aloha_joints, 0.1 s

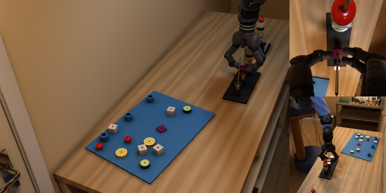R joints 9 128 -87 88 -15 39 -64, 86 -1066 90, 0 0 -100, -83 55 0, 25, tips 0 -25 159, 15 23 160, -15 23 160. Torso joints 673. Base. Camera 545 177 897, -3 -81 -58, -99 9 -8
[0.158, 2.233, -1.516, 1.541, -0.259, 0.677, -1.114, 0.17, 0.000, -0.025, 0.159, 0.015, 0.023, 0.160, -0.015, 0.023, 0.160, 0.673, 0.000, 0.000, 0.000]

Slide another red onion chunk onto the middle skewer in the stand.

[0.160, 2.230, -1.519, 1.544, -0.257, 0.668, -1.113, 0.07, 0.000, -0.023, 0.157, 0.015, 0.021, 0.159, -0.015, 0.021, 0.159, 0.673, 0.000, 0.000, 0.000]
